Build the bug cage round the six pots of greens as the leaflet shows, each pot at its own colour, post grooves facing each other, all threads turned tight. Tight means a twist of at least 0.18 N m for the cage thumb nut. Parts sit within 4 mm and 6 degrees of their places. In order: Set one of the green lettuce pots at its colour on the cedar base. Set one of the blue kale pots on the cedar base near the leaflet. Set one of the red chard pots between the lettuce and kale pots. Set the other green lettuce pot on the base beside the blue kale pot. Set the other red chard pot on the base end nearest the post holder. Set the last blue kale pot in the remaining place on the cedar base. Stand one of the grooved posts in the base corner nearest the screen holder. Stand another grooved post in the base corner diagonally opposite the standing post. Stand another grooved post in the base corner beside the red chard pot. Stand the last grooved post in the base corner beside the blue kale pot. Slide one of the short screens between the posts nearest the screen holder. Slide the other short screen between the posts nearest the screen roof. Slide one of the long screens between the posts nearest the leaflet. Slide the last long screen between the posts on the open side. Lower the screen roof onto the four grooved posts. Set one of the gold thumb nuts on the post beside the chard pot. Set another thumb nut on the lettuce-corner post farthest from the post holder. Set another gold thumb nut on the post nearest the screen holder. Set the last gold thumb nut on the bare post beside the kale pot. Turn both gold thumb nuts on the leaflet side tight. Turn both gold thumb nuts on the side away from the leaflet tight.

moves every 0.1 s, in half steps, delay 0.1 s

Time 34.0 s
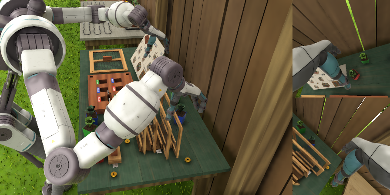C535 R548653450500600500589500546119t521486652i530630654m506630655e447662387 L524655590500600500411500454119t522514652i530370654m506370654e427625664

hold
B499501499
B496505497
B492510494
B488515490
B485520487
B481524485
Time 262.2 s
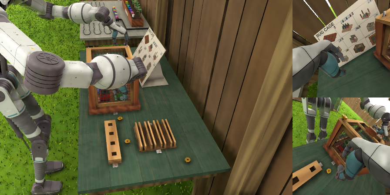C535 R475696529499600500436500577024t524528633i525589635m508555592e423605435 L462688689501600500402501480034t521469653i534415655m509415655e326640719

R504578495e506532522
R502562497500498497500
R500534497500498497500
hold
R500498500
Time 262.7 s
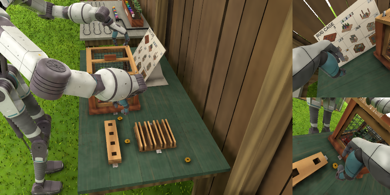C535 R475715528500600500433500575024t524528633i525589635m508555592e425613441 L462688689500600500402500480034t521469653i534415655m509415655e326640719

hold
R500504500
R500520500
R500538500
R500550500
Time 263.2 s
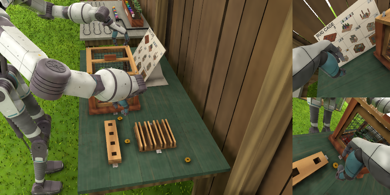C535 R475717528500600500433500575024t524528633i525589635m508555592e425614441 L462688689500600500402501480034t521469653i534415655m509415655e326640719

R501552498
R503544500e505516516
R500534500
R500524500498500499500
R497520500
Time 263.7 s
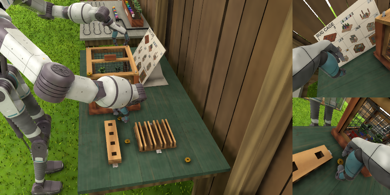C535 R475729528500600500433500574024t524528633i525589635m508555592e426620445 L462688689500600500402501480034t521469653i534415655m509415655e326640719

R500512500
hold
hold
Rt500502500i500498500
Rt500505500i500495500 L500500500
hold
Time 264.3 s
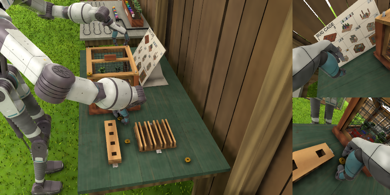C535 R475732528500600500433500574024t524528633i525588635m508555592e426621446 L462688689500600500402501480034t521469653i534415655m509415655e326640719

Ri501495500
Rt500502500i501495500
Ri501495500
Rt500502500i500495500
Rt500503500i500495500
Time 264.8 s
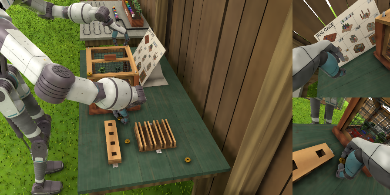C535 R475732528500600500433500574014t524533633i526580635m508555592e426621446 L462688689500600500402500480034t521469653i534415655m509415655e326640719

Rt500499500i499500500
Rt500501499i500499499m500500499
Rt500502498i500498498m500499496
hold
Rt500503499i501496499m500500496
Rm500500496
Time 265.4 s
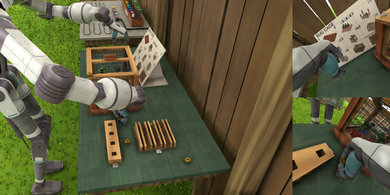C535 R475732528500600500433500574011t524535633i526578635m509554589e426621446 L462688689500600500402500480034t521469653i534415655m509415655e326640719

Rm500500496
R500498500m500500496
R500492500
R502484501m500501497
R502472501
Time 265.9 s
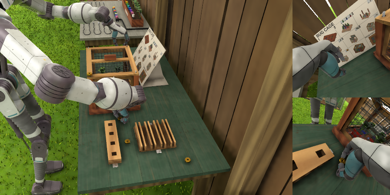C535 R475731528500600500433500574011t524535633i527578635m509554583e426621446 L462688689500600500402500480034t521469653i534415655m509415655e326640719

R499458502
R498432503e499464477
R495410504e498454472
R496396505e496452472
R495394506e496454475
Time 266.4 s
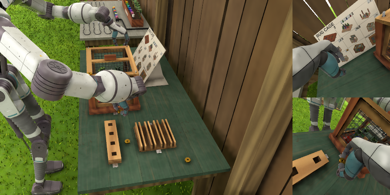C535 R475716529501600500433501575011t525535633i527578635m509555582e425613441 L462688689500600500402500480034t521469653i534415655m509415655e326640719

R495394506e497454478
R494396508e497458480
R496394509e497458483
R493396512e499462487
R489398522e500466493
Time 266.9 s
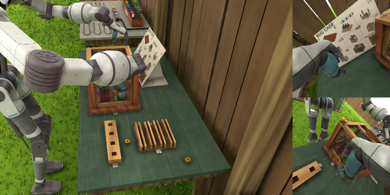C535 R474687531501600499434501575011t525535633i527578635m509555582e424601434 L462688689500600500402501480034t521469653i534415655m509415655e326640719

R481404536e506468499
R471416553e511472508
R462436566e520482517
R456454580e525490526
R451474588e530498534
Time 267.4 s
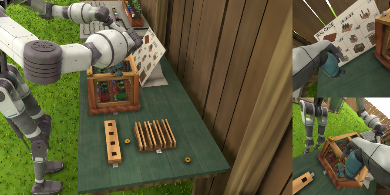C535 R467663542501600499434501575011t525535633i527578635m509555581e426593435 L462688689500600500402501480034t521469653i534415655m509415655e326640719

R448482591e532502541
R448488591e534504545
R445490591e535504550
R447488593502500501500e537504554
R448486591e536502559
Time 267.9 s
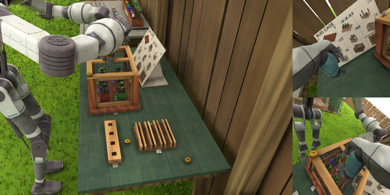C535 R453658566501600499434501575011t525535633i527578635m509555581e435593446 L462688689500600500402500480034t521469653i534415655m509415655e326640719

R448490591e535502563
R447490593502500501500e536502569
R448496591e536504573
R448506591e533510576
R450506592e531508580
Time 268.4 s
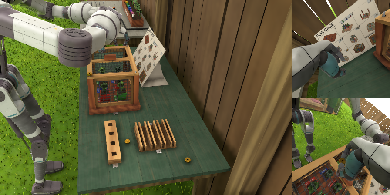C535 R439656592500600499434501575011t525535633i527578635m509555581e445593464 L462688689500600500402500480034t521469653i534415655m509415655e326640719

R448510591e527508585
R448512591e525510588
R447510593e521510590
R449510589e518510590
R457510575e512508578
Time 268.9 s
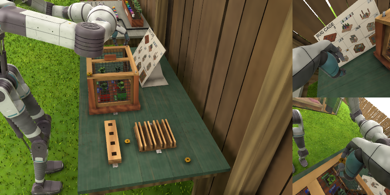C535 R424658617500600499434501575011t525535633i527578635m509555581e453595488 L462688689500600500402500480034t521469653i534415655m509415655e326640719

R469508556
R483502530
hold
hold
hold
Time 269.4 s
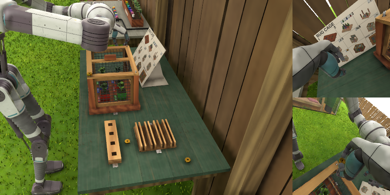C535 R417660630500600500434500575011t525535633i527578635m509555581e454596501 L462688689500600500402500480034t521469653i534415655m509415655e326640719

R501518498500500503500
R501534498502500504500
R500532497
R501518498502500501500
R500514500
